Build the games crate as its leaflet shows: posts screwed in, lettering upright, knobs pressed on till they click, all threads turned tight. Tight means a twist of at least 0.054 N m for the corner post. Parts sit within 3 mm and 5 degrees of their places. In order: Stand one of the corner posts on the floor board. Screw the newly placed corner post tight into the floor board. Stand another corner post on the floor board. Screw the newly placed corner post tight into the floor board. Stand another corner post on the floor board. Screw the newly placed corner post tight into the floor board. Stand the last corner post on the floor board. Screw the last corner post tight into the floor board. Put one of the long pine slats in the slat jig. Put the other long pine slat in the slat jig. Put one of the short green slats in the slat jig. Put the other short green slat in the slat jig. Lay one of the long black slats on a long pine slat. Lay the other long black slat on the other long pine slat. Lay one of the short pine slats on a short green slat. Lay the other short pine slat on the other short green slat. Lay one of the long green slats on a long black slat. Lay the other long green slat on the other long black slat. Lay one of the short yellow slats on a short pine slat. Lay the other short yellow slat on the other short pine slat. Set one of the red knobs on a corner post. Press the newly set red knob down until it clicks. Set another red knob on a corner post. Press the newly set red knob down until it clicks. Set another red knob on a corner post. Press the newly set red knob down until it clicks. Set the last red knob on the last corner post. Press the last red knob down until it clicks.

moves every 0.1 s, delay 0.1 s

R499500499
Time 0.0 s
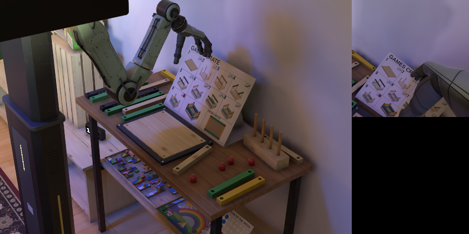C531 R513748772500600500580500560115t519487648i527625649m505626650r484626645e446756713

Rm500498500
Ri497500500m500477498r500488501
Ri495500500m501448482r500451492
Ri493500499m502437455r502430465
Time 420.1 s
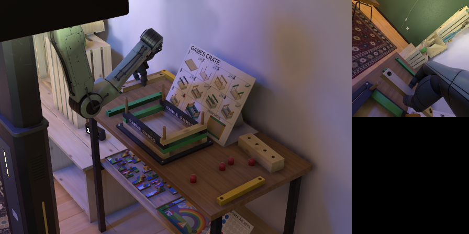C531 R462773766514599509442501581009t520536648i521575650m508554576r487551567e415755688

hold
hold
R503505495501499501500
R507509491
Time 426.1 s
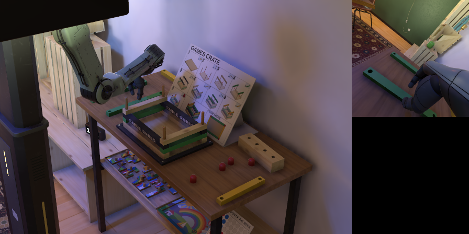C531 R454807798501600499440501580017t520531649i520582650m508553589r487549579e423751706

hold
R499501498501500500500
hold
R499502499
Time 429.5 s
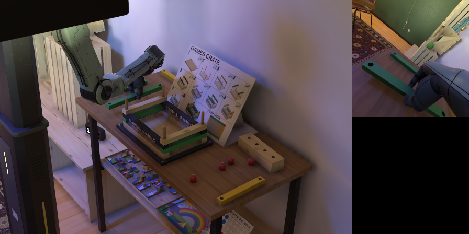C531 R454806798501600500439500579008t519537648i521576650m508554576r487551568e423751705

hold
R499499499
hold
hold
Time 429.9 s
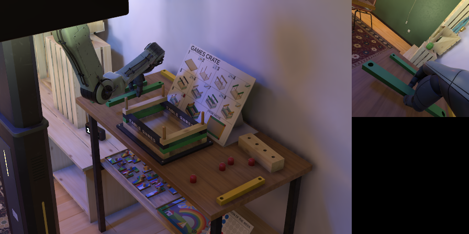C531 R454804798500600500439500579008t519537648i521576650m508554576r487551568e423751706

B497500500
B486500500
B472500500
B460500501
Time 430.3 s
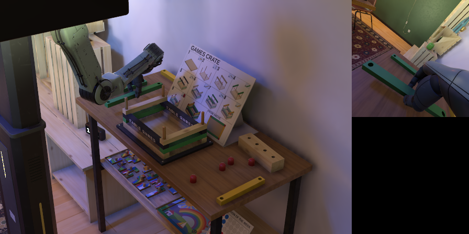C531 R452804796500600500439500579008t519537648i521576650m508554576r487551568e421751704

R497498497 B454500502
B454500501
B464500501
Rt504522493m500501499r500501499 B478500500
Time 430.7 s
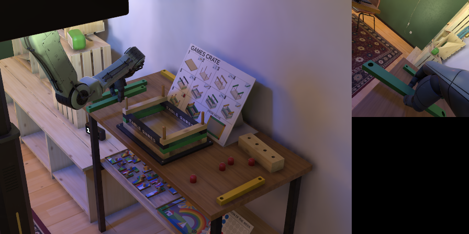C531 R433802783501600501439500579008t519537648i521576650m508554576r487551568e408750695

hold
R502502500500500501500
hold
hold
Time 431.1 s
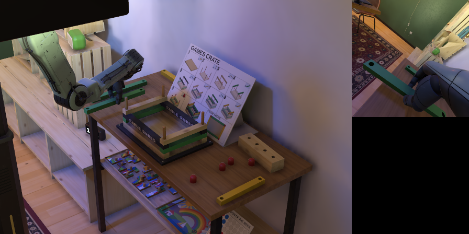C531 R433804782500600500439500579009t520537648i521576650m508555576r487552567e404750692

hold
hold
hold
hold
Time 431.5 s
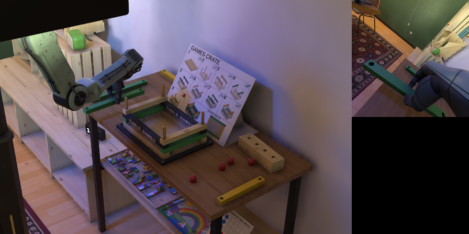C531 R433804782500600500439500579009t520537648i521576650m508555576r487552567e404750692

hold
hold
R501493498500504500500
R503484495500508500500
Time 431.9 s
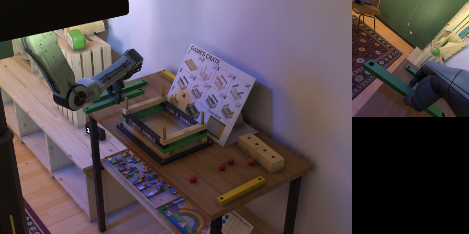C531 R433803782500600500440500580009t520537648i521576650m508555576r487552567e404750692

R505476492500512500500
R506471490500515500500
R507469489500516500500
R508469488500517500500
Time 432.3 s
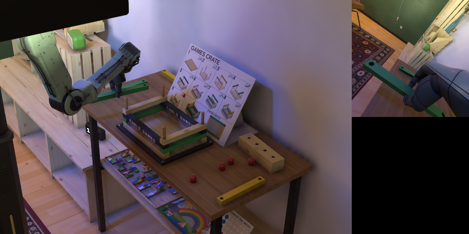C531 R435791778500600501456500590009t520537648i521576650m508555576r487552567e401752687

R509471487500518500500
R510473486499518500500
R511474484499517500500
R512476482499517500500
